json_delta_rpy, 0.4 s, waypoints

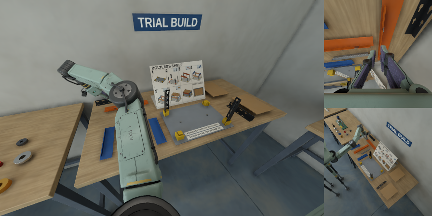R 883 80 117, 13 -50 -85, 99 1 15, 13. Base. Head -20 39. Camera 237 -29 507, 73 -26 -63, -34 -94 0

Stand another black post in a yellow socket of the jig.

{"arm": {"position": {"x": 39.5, "y": 50.7, "z": -2.3}, "rotation": {"roll": 0.1, "pitch": -3.5, "yaw": 1.0}}, "base": {"forward": 1.5, "left": 0.8, "turn_left": 0.0}}
